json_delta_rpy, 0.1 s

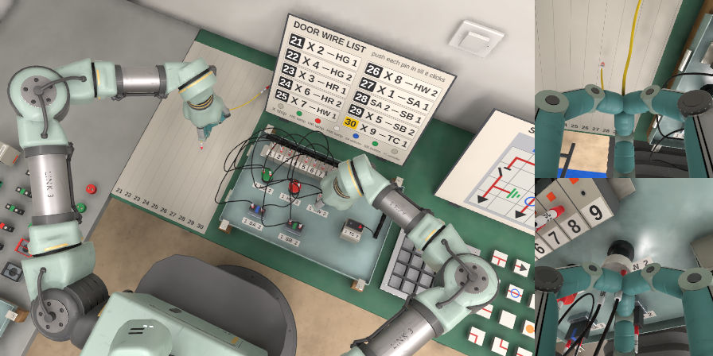R 486 -130 94, -2 14 -99, -86 -50 -5, 0, tips 0 -9 132, 5 3 131, -8 5 132. L 519 215 163, -1 -1 -100, 68 -73 0, 0, tips 0 6 134, 6 -4 134, -7 -3 134. Base. Camera 191 -98 1196, 24 11 -96, 41 -91 0

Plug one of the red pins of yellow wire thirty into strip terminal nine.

{"right": {"position": {"x": 0.2, "y": -0.1, "z": 2.0}, "thumb": {"thumb_x": 0.0, "thumb_y": -3.1, "thumb_z": 1.1}, "index": {"index_x": 3.9, "index_y": 1.9, "index_z": 1.1}, "middle": {"middle_x": -5.0, "middle_y": 1.9, "middle_z": 1.1}}, "left": {"position": {"x": 0.7, "y": -1.8, "z": 20.2}, "rotation": {"roll": -2.4, "pitch": -0.3, "yaw": -0.1}}}
